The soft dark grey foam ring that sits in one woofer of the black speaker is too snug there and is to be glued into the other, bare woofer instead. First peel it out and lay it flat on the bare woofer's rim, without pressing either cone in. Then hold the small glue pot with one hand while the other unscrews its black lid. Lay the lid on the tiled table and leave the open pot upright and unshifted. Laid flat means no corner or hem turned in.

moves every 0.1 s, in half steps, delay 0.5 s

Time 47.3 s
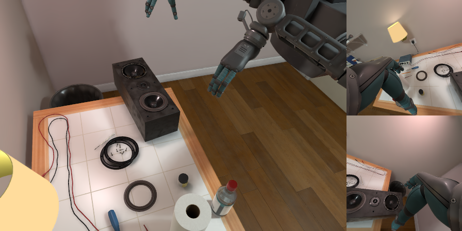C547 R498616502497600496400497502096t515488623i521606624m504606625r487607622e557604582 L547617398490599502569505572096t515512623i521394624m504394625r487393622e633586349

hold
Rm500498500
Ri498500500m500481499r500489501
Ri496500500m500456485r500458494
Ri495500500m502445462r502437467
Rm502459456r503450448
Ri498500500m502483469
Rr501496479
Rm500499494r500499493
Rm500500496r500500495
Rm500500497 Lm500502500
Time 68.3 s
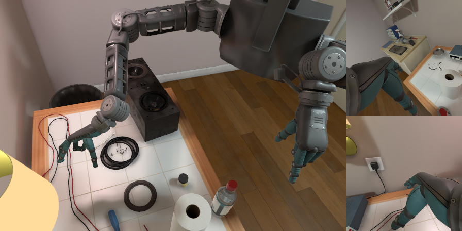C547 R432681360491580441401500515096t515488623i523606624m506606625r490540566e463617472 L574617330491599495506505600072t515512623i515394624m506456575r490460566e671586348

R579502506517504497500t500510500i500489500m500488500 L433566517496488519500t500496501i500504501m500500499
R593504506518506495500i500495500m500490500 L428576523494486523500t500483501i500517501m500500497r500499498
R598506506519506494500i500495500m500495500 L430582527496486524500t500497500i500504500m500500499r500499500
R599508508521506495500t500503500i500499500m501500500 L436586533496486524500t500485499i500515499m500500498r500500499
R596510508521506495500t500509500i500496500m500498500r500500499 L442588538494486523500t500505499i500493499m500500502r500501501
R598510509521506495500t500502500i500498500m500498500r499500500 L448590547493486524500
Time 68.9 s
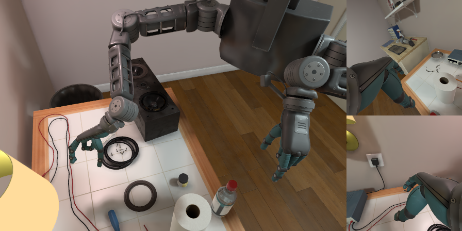C547 R442681361491584447401500517072t515505625i523592625m506593625r490540566e463617470 L565625331483598493500507600053t515500625i515408625m506456575r490460566e666588347

R598508509518506495500t500497500r500500501 L455592551495486525500r500500501
R599506508518506495500r500500501 L466592559495486525500
R598506509521506495500 L475590568495484525500e437544507
R598504509521506495500 L485586577495484528500e424522515
R595502510519506494500e534502443 L495582581494482530500e415508521
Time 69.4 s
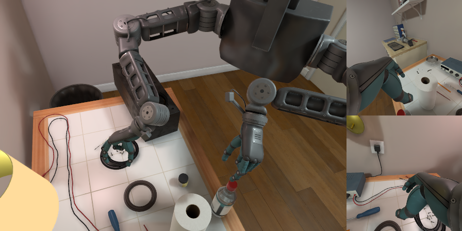C547 R468683364492593463403501523057t515514625i523585625m506586625r490540565e466617460 L547648340464592485485510598039t515491625i515416626m506456573r490460565e649598343

R597502511519504494500e538484438 L510578584493480532500e409510530
R597500511518504495500e545462431 L519574586495480533500e415534536
R596502508518506495500e553454430 L522582578496480531500e427564539
R592508510518506495500e558456433 L518592569495482528500e428572548
R574524509515504496500e555468445 L510594556496486524500e440576551
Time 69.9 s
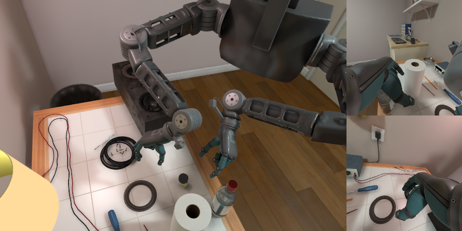C547 R494685367495598480404501529060t515509625i523584625m506585625r490540566e474619446 L539671357445579474469509595048t515496625i515410626m506456575r490460566e631610345

R551544506509504497500e545494463 L503592538496488519500
R531560504507502497500 L496588519496492512500e484580540
R516566501 L492582509498496506500e495564533
R506556502 L488566499501498503500e495542525
R500540500 L489548495e492522519
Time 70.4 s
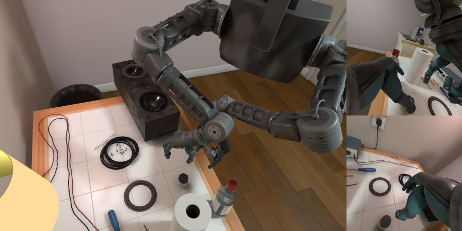C547 R518686370498600495406500533060t515509625i523584625m506585625r490540566e486611428 L543691376431562461453504588048t515496625i515410626m506456575r490460566e609622355

R498520499 L493526495
hold
hold
R500500500
L498502499t500497500i500505500
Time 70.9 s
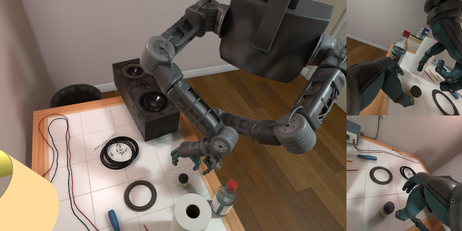C547 R526702372500600500406500534060t515509625i523584625m506585625r490540566e495615422 L541714381428552455447500585048t515496625i515410626m506456575r490460566e603640365

R501506498t501509500i500495500m500496500r500500499 L491516492
R501514498t500503500i500497500m500497500 L483532486t500497500
R501520498t501513499i500493500m500493499r500500498 L475544483t500497500
R499524497t500498500i501500500m500499500r500500501 L472548481i500504500m500500499e486518524
R501530496r500500501 L474542482t500488499i500513499m500500497r500500498e485514521
R503532495 L478530482t500498500i500503500m500501500r499500500
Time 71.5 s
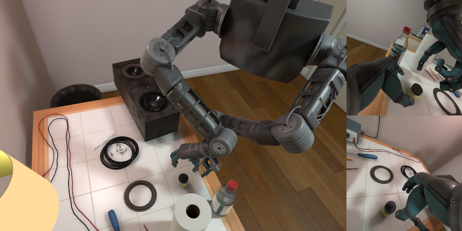C547 R526703371500600500406500534060t515509625i523584625m506585625r490540566e495616422 L540716380428553455447500585047t515496625i515411626m506456575r490460566e603641366

R503530495i500501500m500501500 L477522484t500501500i500495500m500500501r500500501
R502526497 L477516484r500500501
R501522498 L476512486
R502516497 L479508485
R501508498 L485506490
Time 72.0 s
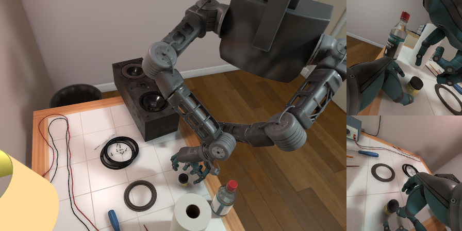C547 R526709371500600500406500534050t515515625i524580625m506580625r490540566e497620421 L534727376428553455447500585036t515489625i515420625m506456573r490460566e600645371

hold
hold
Lt500494500i500505500
hold
Li500505500
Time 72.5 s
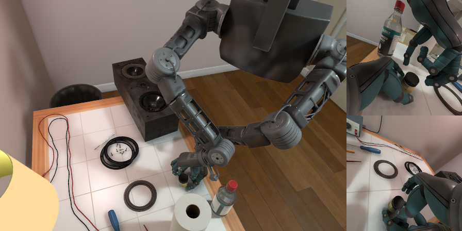C547 R527715370500600500406500534054t515512625i524581625m506581625r490540566e500624420 L528730372428553455447500585039t515490625i515415625m506456574r490460566e598647374

Lt500496500i500505500
Li500505500
Lt500497500i500505500
Lt500496500i500505500
Lt500496500i500505500
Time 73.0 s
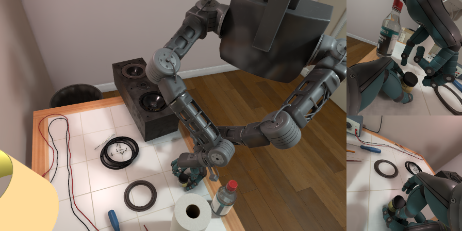C547 R527716370500600500406500534054t515512625i524581625m506581625r490540566e500624420 L527730371429554455447501585034t515486625i515419625m506456574r490460566e598647374

Lt500495500i500505500
Lt500494499i500506499
Lt501480495i502520495m500500497r500499498
Lt503467489i504532488r500500497
L498506499t503464487i505535486m500500497
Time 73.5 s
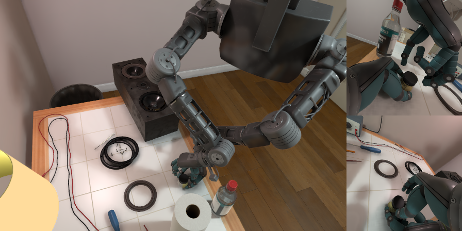C547 R527716370500600500406500534054t515512625i524581625m506581625r490540566e500624420 L527730371429554455447501585026t515482625i516426625m506456574r490460566e598647374

L497508501t503463486i506536485m500500497r501500497
L499508502m500500497r501500497
Lm500500497
Lt504464487m500500497r500500497
hold
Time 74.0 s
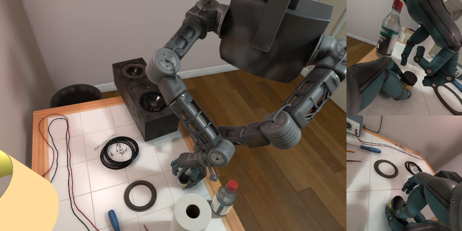C547 R527716369500600500406500534054t515512625i524581625m506581625r490540566e500624420 L527730371429554455447501585021t515478624i514429625m506456572r489460564e598647374

Li503537485m500500497r500499497
hold
Lt505464486m500500497r501499497
R498500503
hold
Lm500499499r500499498
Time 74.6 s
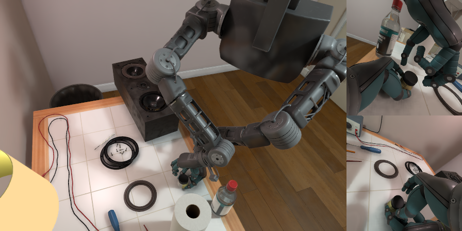C547 R527716369500600500406500534054t515512625i524581625m506581625r490540566e500624420 L527730371429554455447501585020t515478624i518428625m506456567r490459560e598647374

hold
hold
R499514497
R499528494
R499532497
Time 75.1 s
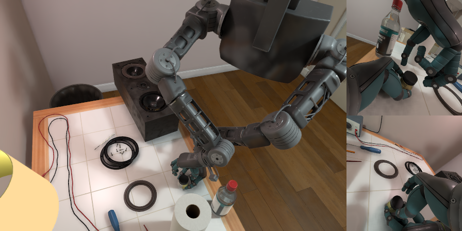C547 R527716369500600500406500534054t515512625i524581625m506581625r490540566e500624420 L527730370428554455448501585021t516478624i516429625m506455563r490457557e598647374

R500526500
R500516500
hold
Rt500499500
Rt500505500i500495500m500495500
hold
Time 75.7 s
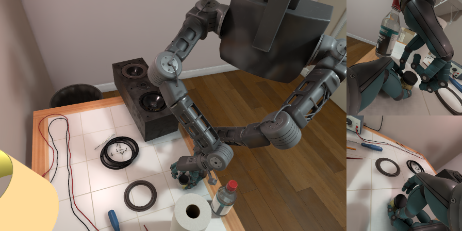C547 R527721368500600500406500534054t515512625i524581625m506581625r490540566e502627419 L527730370428553455447501585021t516478624i516428625m506455563r489457556e598647374

Rt500505500i500495500m500495500
Rt500504500i500495500m500495500
Rt500504500i500495500m500495500
Rt500504500i500495500m500495500
Rt500504500i500495500m500495500
Rt500499500i500495500m500495500
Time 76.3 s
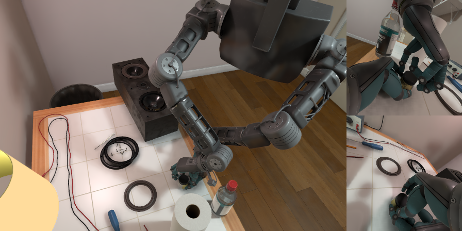C547 R527722368500600500406500534048t515515625i524579625m506579625r490540566e502628419 L527730370428553455447501585021t516478624i516428625m506455563r489457556e598647374

Rt501508498i499497499m500497499 Lt503464487i505536485
Rt502523494i498491497m500492496r500500497
Rt504536488i498485495m499486494
Rt504537487i498483495m499484494r500500497
Ri498482495m499483494r500500497
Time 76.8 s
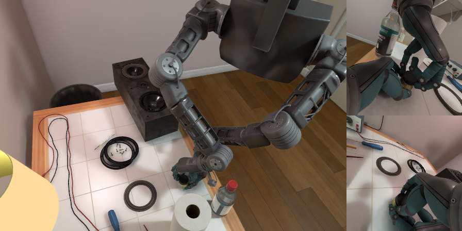C547 R527722368500600500406500534035t515520625i524571626m506571625r490540566e502628419 L527730370428553455447501585021t516478624i516428625m506455563r489457556e598647374

R501500503500492500500
R501500503500482500500r500500497
R501500503500472500500t504532488i498483495m500485494r500501497
R502500501500466500500t502525493i498487497m501489497e481504514
R502500501500462500500r500501497
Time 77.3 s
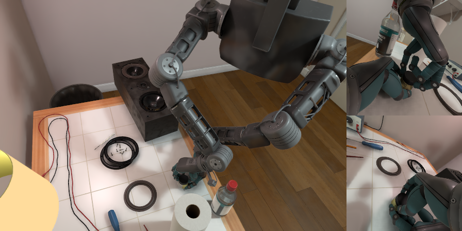C547 R527722368500600500406500534032t514523624i524570625m506570625r490540563e502628419 L527730371428553455447501585021t516478624i515429625m506455563r489457556e598647374

R502500504501460498500m500489496e476504517 Lt501464487
R502500501499460497500r500501498e475506519
R501500503499462497500i499486496
R503500502500462500500r500501499e475508522
R503500502500462500500
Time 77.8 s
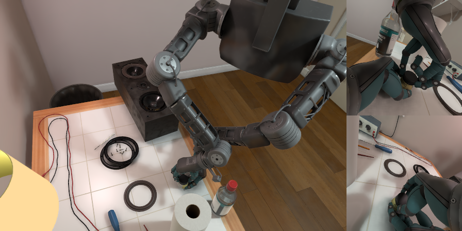C547 R527722368500600500401500512032t516523624i524570625m506569625r490541558e500627420 L527730371428553455447501585021t516478624i515429625m506455563r489457556e598647374

R501500503498462499500t501527491i498485496m500487495
R501500503498462499500t502530490i498483496m500485495
R501500503501462498500t503532489i498482495m500484494
R502500501501462498500t502524493i498486497m500488496r500501500
R501500503501460498500
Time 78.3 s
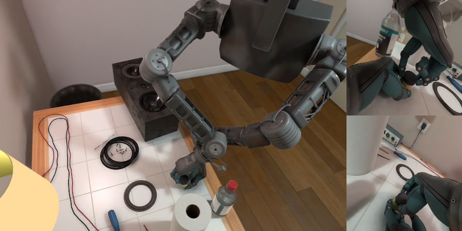C547 R527722368500600500403500476032t515523624i524570625m505570625r490543556e494628425 L527730371428553455447501585021t515478624i515428625m506455563r489457556e598647374

R502500504500460500500
R501500503500462500500t503526492i498485496m500487495
R501500503501462498500t503530490i498483495m500485494
R501500503499462497500t504533488i498481494m500483493
R501500503499462497500
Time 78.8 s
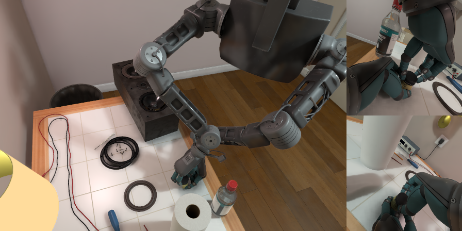C547 R527722368500600500418500443032t514523624i524570625m506570625r490543556e488624429 L527730371428553455447500585021t515478624i515428625m506455563r489457556e598647374

R502500504501462498500t504535487
R502500504501462498500i497481494
R502500504501462498500e475500529
R501500503500462500500e469516542
R502500504500462500500e473526542
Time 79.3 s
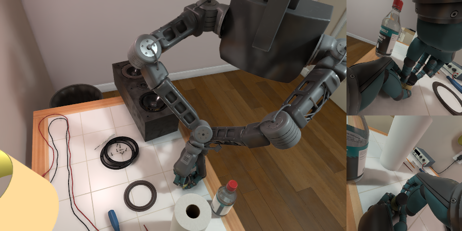C547 R527722368500600500443500418032t514523624i524570625m506570625r490544556e484619432 L527730371428553455447500585021t515478624i515428625m506455563r489457556e598647374

R501500503501462498500e476524542
R501500503501462498500e478520538
R501500503499462497500e482514534
R501500503499462497500e486510527
R501500503500462500500
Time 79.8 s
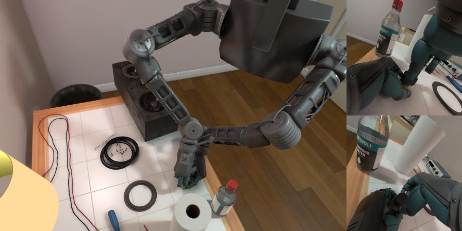C547 R527722368499600500476500403031t514523624i524570625m506570625r490544556e478618439 L527730371428553455447500585021t515478624i515429625m506455563r489457556e598647374

R501500503500462500500 L501508503
R499500502501462498500
R501500503501462498500
R501500503501462498500
R501498503500462500500t506535487
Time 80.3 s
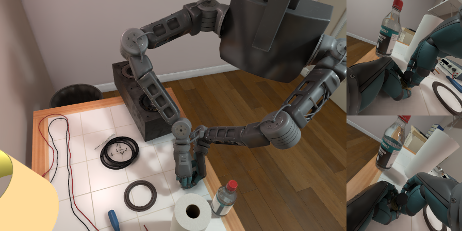C547 R527722369500600500512500401031t514523624i524570625m506570625r490544556e473622448 L527730371428553455447500585021t515478624i515429625m506455563r489457556e598647374

R499498502500462500500t506532489i498483495m500484494
R500498500500470500500t505526492i498485496m500487496
R501500498502478501500t505528491m500486495
R502500501502488501500t504530490i498483495
hold
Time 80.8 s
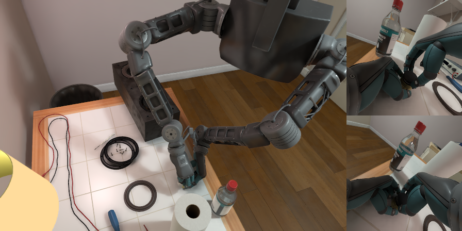C547 R527722369500600500546500411031t513523624i524570625m506570625r490544556e475612442 L527730371428553455447500585021t515478624i515429625m506455563r489457556e598647375

Rt503534488i498482495m499485494
Rt503536486i497481494m499484493
Rt503529491i498484496m500487495 Lt501464487i506537485
Rt501511498i499494499m500495499
Rt501499500i501501500m501501500
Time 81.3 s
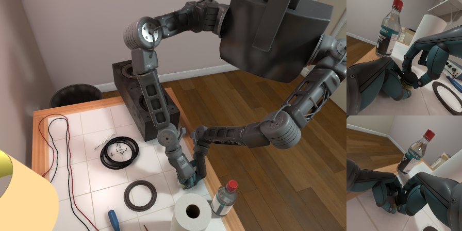C547 R527722368500600500564500423032t516523624i524570625m506569625r490544556e482603433 L527730371428553455447500585021t515478624i515429625m506455563r489457556e598647375

Rt501497500i500503500m500503500
Rt501496500i500505500m500505500
Rt500489500i500513500m500513500r500498504
Ri500509500m500510500r500499505
Rt500494500m500506500r500499505
Rt500499500r500499505
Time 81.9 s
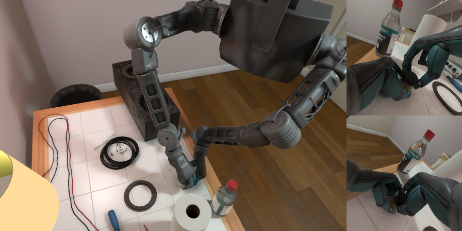C547 R527722368500600500564500423035t515520625i524571626m506570625r490544556e482603433 L527730371428553455447500585021t515478624i516429625m506455563r489457556e598647374

Rt500501500i500502500r500499505
R502498501r500498504
R500490500500514500500t500501500i500502500
R500480500500530500500i500502500e474506531
R501480503501538498500i500501500e463524543
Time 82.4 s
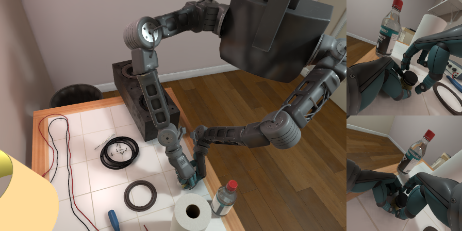C547 R527722368500600500564500423056t515510625i524581625m506582625r490542561e482603433 L527730371428553455447500585021t515478624i516429625m506455563r489457556e598647374

R503484499500542500500i500499500e459544552
R499494504502558501500i500499500e463568557
R501500506502578501500 Lt504464486i504536485
R500496500499588502500e495572525
R500502500499590502500
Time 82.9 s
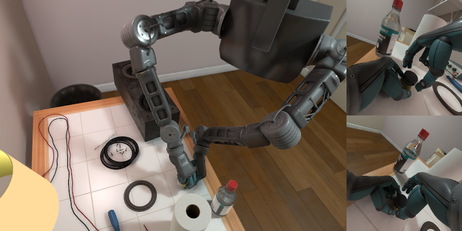C547 R527719368500600500552500415056t515511625i524583625m506582625r490540566e480603436 L527730371428553455447500585021t515478624i516429625m506455563r489457556e598647374

R501502498499590502500
R501504503502590501500
R502502501501590503500
R502502501501590503500
R503502499501590503500
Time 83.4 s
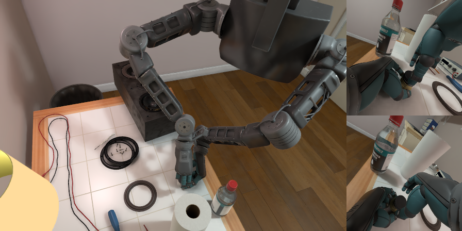C547 R527717368500600500490500401056t515511625i524582625m506582625r490540566e473620448 L527730371428553455447500585021t515478624i518429625m506455563r489457556e598647374

R503502499502590501500
R502502501502590501500e556522454
R502502501502588501500e554502450
R501498498501572503500e543494459
R502500501501552503500
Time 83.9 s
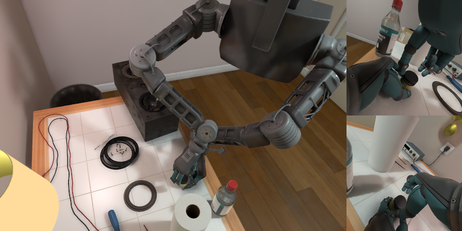C547 R526717368501600500419500442056t515511625i524582625m506582625r490540566e481633440 L527730371428553455447500585021t515478624i518429625m506455563r489457556e598647375

R501508503500542500500
R502518501500536500500 Lt505464486
R500520500500524500500
R502520501
hold
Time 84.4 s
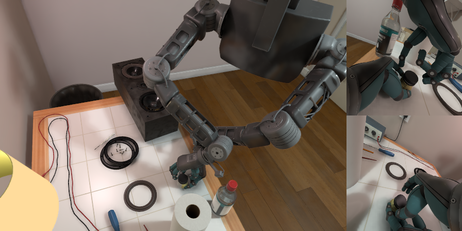C547 R527717368500600500401500513056t515511625i524582625m506582625r490540566e495638429 L527730371428553455447500585021t515478624i518429625m506455563r489457556e598647375

hold
Rt500504500i500495500m500495500
hold
R501504503t500504500i500495500m500495500
Rt499504500i500495500m500495500
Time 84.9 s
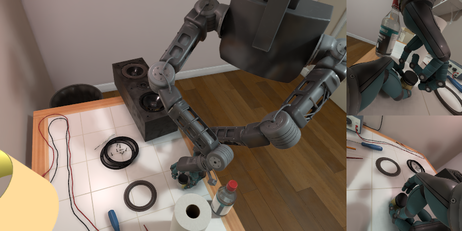C547 R527721368500600500406500535054t515513625i524582625m506582625r490540566e500642427 L527731371428553455447500585021t516478624i518428625m506455563r489457556e598647375

Rt499504500i500495500m500495500
Rt500504500i500495500m500495500
Rt500504500i500494500m500495500
Rt500505500i500499500m500501500
Rt500505500i500501500
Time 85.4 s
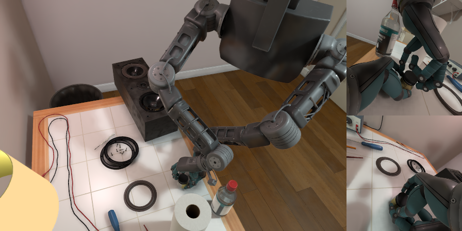C547 R527721368500600500406501535045t516517625i524577626m506577625r490540566e500642427 L527731371428553455447500585021t516478624i518428625m506455563r489457556e598647374

Rt501511497i499493498m500493498r500500499
Rt502523493i498484496m500485495r500500497
Rt503534487i497478494m499479493
Rm499481493r500500497
R503500499500492500500t503534487r500500497
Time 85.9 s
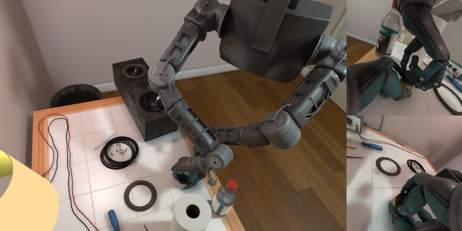C547 R527721368500600500406500534036t515522625i524573626m506573626r490540566e500642427 L527731371428553455447500585021t516477624i518428625m506455563r489457556e598647375

R503500499500482500500
R504500501500472500500i498480494r500500497
R504500501501466498500
R503498502501462498500r500501497
R503500502500460500500
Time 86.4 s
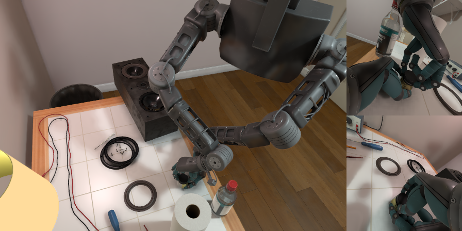C547 R527722368500600500406500534031t515524624i523570625m505570625r490540562e500642427 L527731371428553455447500585021t516477624i518428625m506455563r489457555e598647375

R503500502498460499500
R503498502499462497500r500501499
R502500501501462498500
R504500501501462498500
R503498502500460500500r500501499
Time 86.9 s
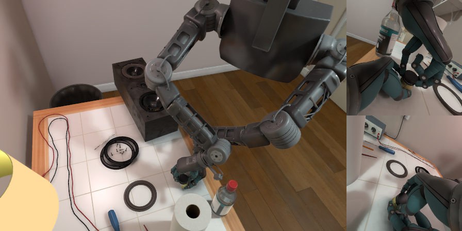C547 R527722368500600500400500506031t515525624i524570625m505570625r490541558e497639428 L527731371428553455447500585021t516477624i518428625m506455563r489457555e598647375

R503500502500460500500
R503500502499462497500
R502498501499462497500
R503500502501460498500
R503500502501460498500
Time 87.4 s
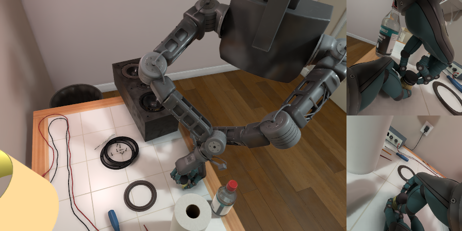C547 R527722368500600500405500470031t515525624i524570625m505571625r490542557e491635430 L527731371428553455447500585021t516477624i518428625m506455563r489457555e598647375

R503500502499462497500
R503498502499462497500
R503498502501462498500
R501500503501462498500
R502500501501460498500
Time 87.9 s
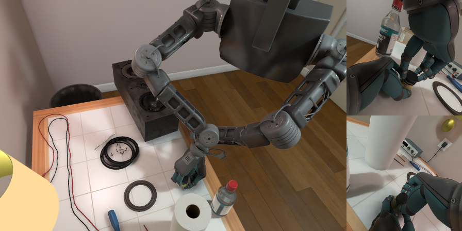C547 R527722368499600500422500438031t515525624i524570625m505571625r490543556e485629434 L527731371428553455447500585021t516477624i518428625m506455563r489457555e598647374

R502500504501460498500
R502500504499462497500
R501500503499462497500
R502498501501462498500
R502500501500462500500e485498521
